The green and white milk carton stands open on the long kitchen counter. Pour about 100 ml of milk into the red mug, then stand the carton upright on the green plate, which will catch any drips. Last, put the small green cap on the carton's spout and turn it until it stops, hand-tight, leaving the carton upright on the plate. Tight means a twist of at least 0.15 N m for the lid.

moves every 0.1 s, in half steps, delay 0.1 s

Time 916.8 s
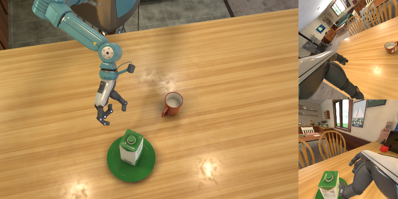C562 R491746361543579456429499429040t515509616i515585616m506543574e433701445 L557715487500600500416500554096t515512623i521394624m504394625e560707557

R465472542e455488527
R476482528
hold
R498500501
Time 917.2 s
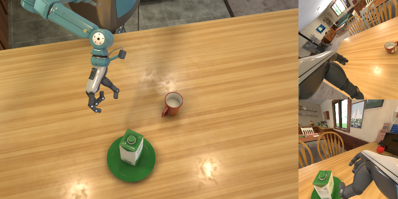C562 R485741369543579456430499429040t515509616i515585616m506543574e423699450 L557715487500600500416500554096t515512623i521394624m504394625e560707557

hold
hold
hold
R500500500
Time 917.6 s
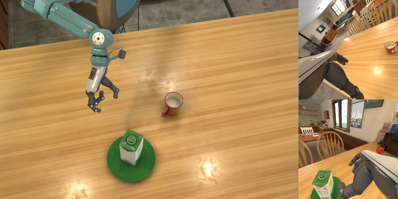C562 R485741369543579457429499429040t515509616i515585616m506543574e423699450 L557715487500600500416500554096t515512623i521394624m504394625e560707557

hold
hold
hold
hold
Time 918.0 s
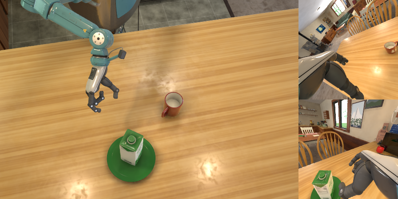C562 R485741369543579457429499429040t515509616i515585616m506543574e423699450 L557715487500600500416500554096t515512623i521394624m504394625e560707557

hold
hold
hold
hold
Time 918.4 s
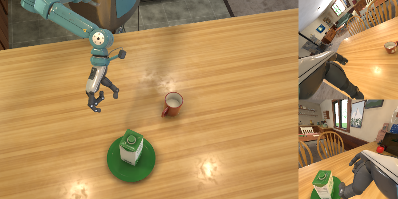C562 R485741369543579457429499429040t515509616i515585616m506543574e423699450 L557715487500600500416500554096t515512623i521394624m504394625e560707557

hold
hold
hold
hold
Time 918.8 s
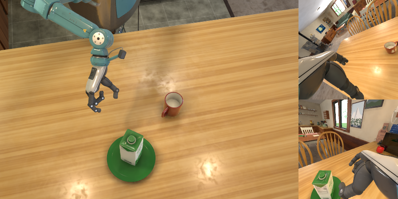C562 R485741369543579457429499429040t515509616i515585616m506543574e423699450 L557715487500600500416500554096t515512623i521394624m504394625e560707557

done
